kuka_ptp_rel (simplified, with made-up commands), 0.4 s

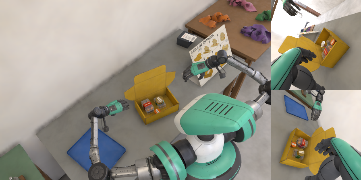R joints 65 84 -28 125 116 -71 -30, 403 -223 318, 24 4 -97, 34 93 13, 73, tips 15 2 124, 21 91 125, 4 91 126, -13 91 122, -27 93 108. L joints 79 71 -69 96 132 -62 -93, 522 225 184, 38 -29 -88, 18 96 -24, 94, tips 15 8 124, 21 -101 125, 4 -101 125, -12 -101 122, -28 -100 105. Torso joints 231. Base. Camera -254 453 1378, 57 -26 -78, -49 -87 -7

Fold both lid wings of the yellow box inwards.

R: PTP_REL {A1 0.18, A2 -0.38, A3 -0.01, A4 0.05, A5 -0.33, A6 -0.23, A7 0.36}
L: PTP_REL {A1 -0.07, A2 0.06, A3 0.02, A4 -0.12, A5 0.15, A6 -0.07, A7 -0.21}
L: GRIP(93.8)
SET_base({forward -7.1, left -0.1, turn_left -4.28})
